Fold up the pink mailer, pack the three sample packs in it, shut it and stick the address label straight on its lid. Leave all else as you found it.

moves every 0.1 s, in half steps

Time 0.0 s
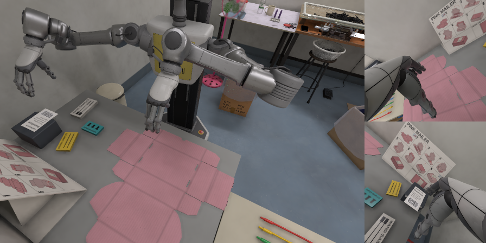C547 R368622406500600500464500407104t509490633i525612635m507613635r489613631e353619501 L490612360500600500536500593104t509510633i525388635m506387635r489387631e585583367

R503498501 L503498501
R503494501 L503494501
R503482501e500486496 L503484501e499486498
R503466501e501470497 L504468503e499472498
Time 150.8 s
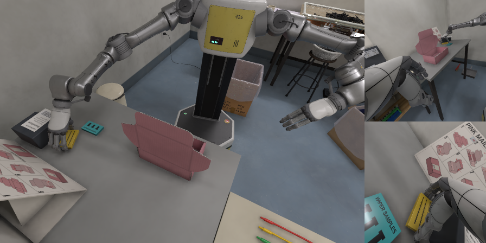C547 R391666370484599496501497400091t508486631i525593636m507594636r489590631e432612477 L619629376463591521582521554054t513484634i525414636m506414635r489414631e712586448

R500424503t500500501i500501500m500501500r500499500
R503406503t500501501i500501500r500501500
R501416501t500501500i500501500m500501499r500503500
R500442503t500498499i500503500m500503499r500504500
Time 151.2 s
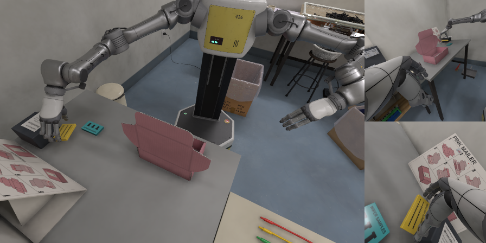C547 R391648370484599496501496400093t508485631i525594636m507595636r489590631e429605478 L619629377463591521582521553054t513484634i525414636m506414635r489414631e712586448

R501470501t500496498i500510500m500510500r500510500
Rt500495497i500513500m500516500r500516500
Rt499494496i500516498m500517499r500521499
Rt499493496i500515495m500515496r500518497
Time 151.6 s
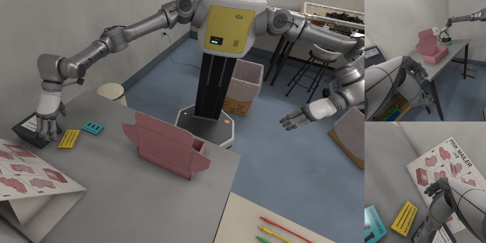C547 R391644370484599496501497400104t508481629i525606636m507608636r489603632e428603478 L619629376463591521582521554054t513484634i525414636m506414635r489414631e712586448

Rt500497498r500513496
hold
R506504500t500502501
R517516494t500503501i500501500
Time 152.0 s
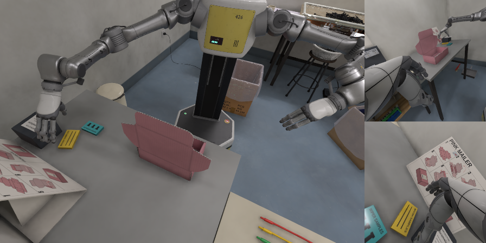C547 R391645370484599497501497400104t507478627i525618631m507619632r489619628e428604478 L619629376463591521582521553054t513484634i525414636m506414635r489414631e712586448

R520518494500502500500t500503501
R511508497t500503501
Rt500503501
Rt500503502
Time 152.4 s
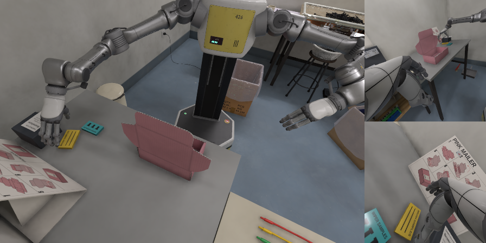C547 R394647368484599497500497400104t508482628i525619631m507619632r489620628e429605477 L619629376463591521582521553054t513484634i525414636m506414635r489414631e712586448

hold
hold
R501512501
R501528504
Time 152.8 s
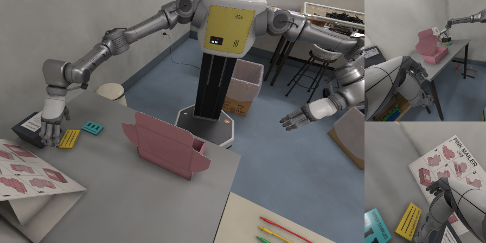C547 R394648368484599497500497400104t508483630i525619631m507619632r489620628e429606477 L619629376463591521582521553054t513484634i525414636m506414635r489414631e712586448

R499546507
R496556513t500502501i500499501m500498501r500499501
R492554520t501504503i500495503m500496503r500496503
R492544523t500506502i500497501m500498501
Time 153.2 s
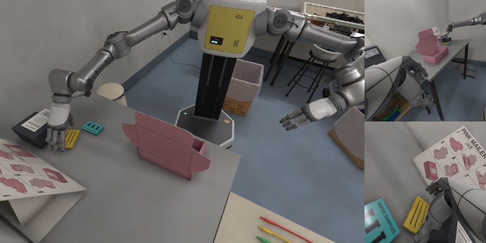C547 R392661371484599497500497400104t508485631i525617633m507617633r489618629e430611479 L619629376463591521582521553054t513484634i525414636m506414635r489414631e712586448

R495532517t500502501i500498501r500499500
R499522510t500504501i500498501m500499500r500499500
R500514506t500499500i500499501m500498501
R499508504
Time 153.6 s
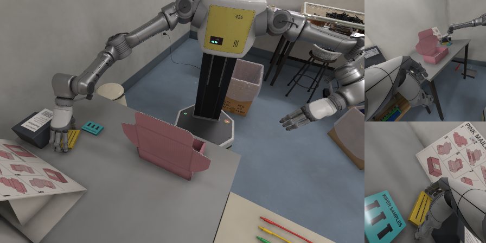C547 R392666373484599497500497400104t509488632i525615634m507615634r489616630e431614481 L619629376463591521582521554054t513484634i525414636m506414635r489414631e712586448

hold
hold
Rt500502501i500498501m500499501r500499501
Rt501506502i500495502m500495501r500495501
Rt501509502i500492502m500492501r500492501
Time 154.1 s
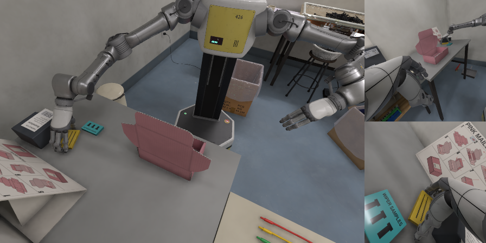C547 R391666373484599497500497400104t509489633i525613635m507613635r489614631e431614481 L619629376463591521582521553054t513484634i525414636m506414635r489414631e712586448

Rt502511501i500490501m500490501r500490501
Ri500495500m500494500
Rt500499500i500501500m500495500r500494500
Rt500504501i500499501m500499500r500496500
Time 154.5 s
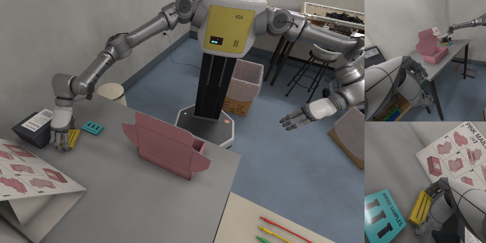C547 R391666373484599497500497400094t510496633i525606635m507605635r489604631e431614481 L619629376463591521582521553054t513484634i525414636m506414635r489414631e712586448

Rt500513502i499493501m500497500
Rt501524501i499488501m500496500
Rt501525501i499488501m500494500
Rt500523501m500493500r500498500
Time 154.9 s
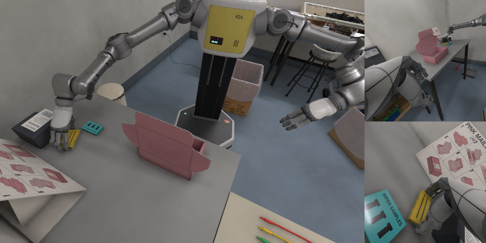C547 R391666373484599497500497400090t510499634i525605636m507605635r489602631e431614481 L619629376463591521582521553054t513484634i525414636m506414635r489414631e712586448

Rt500522501i499487501m500492500r500497500
Rt500522501
Rt500522501
Rt500522501
Rt500522501
Rt500522501
Rt500522501i500488502
R501494501t499522501
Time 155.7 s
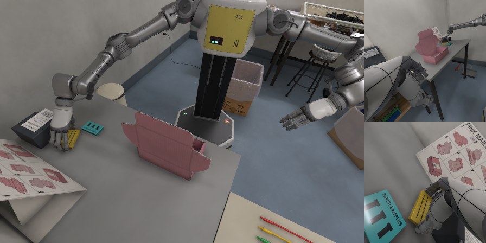C547 R391666373484599497500497400090t510499634i525604636m507605635r489601631e431614481 L619629376463591521582521553054t513484634i525414636m506414635r489414631e712586448

R501488501t499522501
R504476496t499522500m499492500
R507464490t499522500
R510450484t499522500i499487501
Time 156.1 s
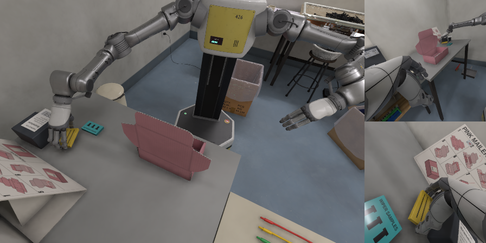C547 R392660371484599497500497400090t510499634i526604636m507605635r489601631e430612480 L619629376463591521582521553054t513484634i525414636m506414635r489414631e712586448

R512440481t499522501e498468482
R514426488t499522501e493464487
R520418502500496500500t499522501
R546438516500486500500t499522501
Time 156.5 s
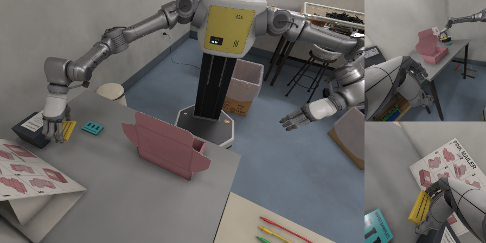C547 R396645369484599496503496400089t510499634i525604636m507605635r489600631e428605479 L619629376463591521582521553054t513484634i525414636m506414635r489414631e712586448

R573464528500478500500t499522501
R590484534500474497500t499522501
R598490536500472497500t499522501
R601494536501472499500t499522501
